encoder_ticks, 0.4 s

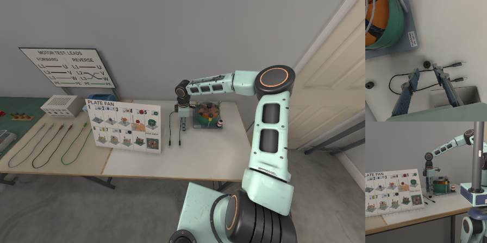R joints 6 66 64 97 -66 64 -30, 456 300 65, -1 0 -100, -94 -33 1, 44. Torso joints 443. Base. Camera -8 158 710, 59 19 -79, 30 -95 0
2122,2800,2777,3148,1296,2775,1702,44,443,0,0,2048

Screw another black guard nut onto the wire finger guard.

2120,2817,2746,3160,1273,2741,1717,44,443,0,0,2048
